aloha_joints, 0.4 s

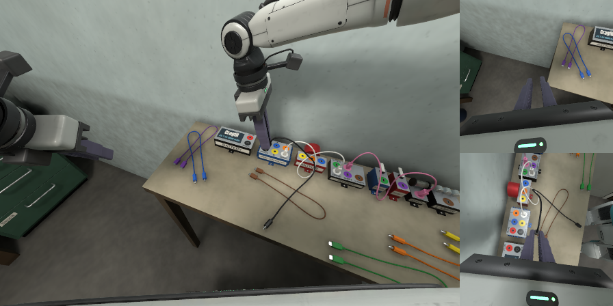R joints 120 7 -126 79 124 -87 167, 468 -117 999, -13 -30 -95, -93 37 1, 11. L joints 118 78 -103 139 80 -82 61, 411 290 1036, 47 1 -88, 0 -100 -1, 21. Torso joints 373. Base. Head -2 50. Camera 147 -3 1338, 65 -3 -76, -4 -100 0
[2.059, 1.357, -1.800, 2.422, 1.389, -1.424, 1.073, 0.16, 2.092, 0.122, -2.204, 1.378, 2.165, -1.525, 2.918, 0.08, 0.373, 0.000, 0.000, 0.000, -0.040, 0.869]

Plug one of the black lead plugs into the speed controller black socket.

[2.059, 1.358, -1.800, 2.422, 1.391, -1.423, 1.072, 0.16, 1.888, -0.102, -2.286, 0.883, 2.114, -1.743, 2.746, 0.00, 0.373, 0.000, 0.000, 0.000, -0.040, 0.868]
